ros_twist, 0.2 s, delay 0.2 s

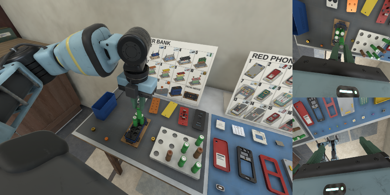R 371 -313 229, 0 0 -100, 0 -100 0, 110. L 445 200 155, 0 1 -100, 7 -100 -1, 17. Base. Head 28 43. Camera 203 39 466, 64 34 -68, 47 -88 0

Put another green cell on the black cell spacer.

right_twist: {linear: {x: 0.000, y: 0.000, z: 0.000}, angular: {x: 0.00, y: 0.00, z: 0.00}}
right_gripper: {position: 0.110}
left_twist: {linear: {x: 0.000, y: 0.001, z: -0.122}, angular: {x: 0.00, y: 0.00, z: 0.00}}
left_gripper: {position: 0.009}
cmd_vel: {linear: {x: 0.000, y: 0.000}, angular: {z: 0.00}}
head: {pan: 0.00, tilt: 0.00}
